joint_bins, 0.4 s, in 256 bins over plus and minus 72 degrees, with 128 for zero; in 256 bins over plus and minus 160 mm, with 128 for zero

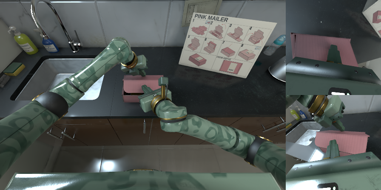R joints 33 26 -65 128 8 -81 77, 445 -8 1009, 84 38 -38, 42 -91 1, 0. L joints 58 12 -52 81 78 -92 74, 569 -1 972, 29 -42 -86, -12 -91 40, 0. Torso joints 379. Base. Head 0 54. Camera 125 0 1405, 58 0 -81, 0 -100 0

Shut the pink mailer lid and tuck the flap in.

128 128 128 128 128 129 128 0 128 128 128 128 128 128 128 9 128 128 128 128 128 128
